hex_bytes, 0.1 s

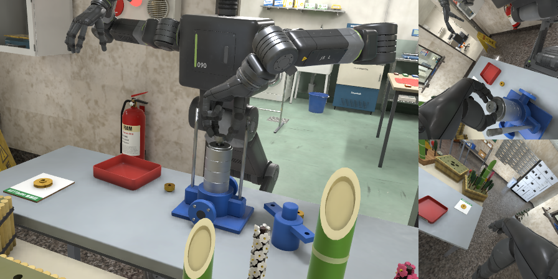R -376 132 1250, 0 100 0, -50 0 -86, 96, tips 15 -12 123, 21 106 124, 4 106 125, -13 107 122, -28 104 102. L 46 251 807, -10 99 -12, 73 -1 -69, 29, tips 15 -25 124, 24 -69 125, 6 -69 125, -10 -40 66, -21 -39 59. Base. Camera 455, 2 31 95, 100 -7 0

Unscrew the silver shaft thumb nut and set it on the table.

80080680280080080000080080080080080080080080080080080080080080080080580280B865802A9BB25800800800800800800800800800800800800800800800800800800
